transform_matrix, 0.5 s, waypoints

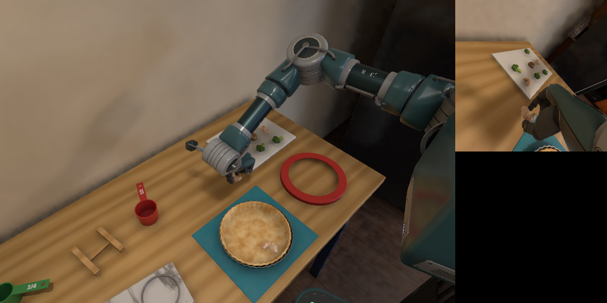R 510 -111 888, 0 -1 -100, -3 -100 1, 12, tips 15 27 124, 15 64 125, 7 45 63, -10 43 56, -22 41 51. Base. Camera 262 422 1603, 32 -62 -72, -89 -46 0
matrix: 1.000 -0.028 -0.004 0.510 -0.028 -1.000 -0.008 -0.111 -0.004 0.008 -1.000 0.888; gripper: 0.012; thumb: 0.015 0.027 0.124; index: 0.015 0.064 0.125; middle: 0.007 0.045 0.063; ring: -0.010 0.043 0.056; little: -0.022 0.041 0.051
base: 0.000 0.000 0.000

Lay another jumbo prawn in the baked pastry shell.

matrix: 1.000 0.005 -0.006 0.443 0.005 -1.000 -0.008 -0.018 -0.006 0.008 -1.000 0.885; gripper: 0.000; thumb: 0.016 0.039 0.121; index: 0.017 0.052 0.122; little: -0.021 0.041 0.051
